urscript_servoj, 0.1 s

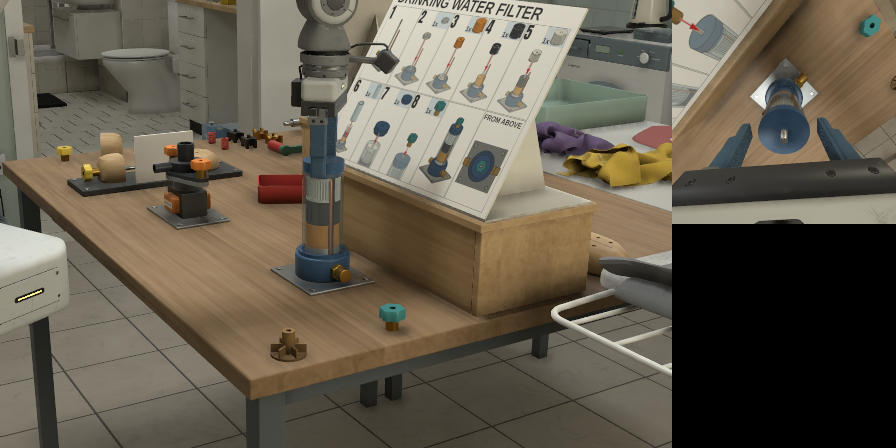R joints -50 30 91 0 60 -153, 422 436 175, -1 0 -100, 39 -92 0, 79. Torso joints 457. Base. Camera 1132 -684 496, -50 81 -30, 85 53 1
servoj([-0.8772, 0.5204, 1.5897, 0.0031, 1.0385, -2.6640])
rq_move(72)
set_torso([0.457])
set_base([0.000, 0.000, 0.0000])

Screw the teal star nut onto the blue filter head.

servoj([-0.8772, 0.5084, 1.5776, 0.0032, 1.0622, -2.6640])
set_base([0.000, 0.000, -0.0005])
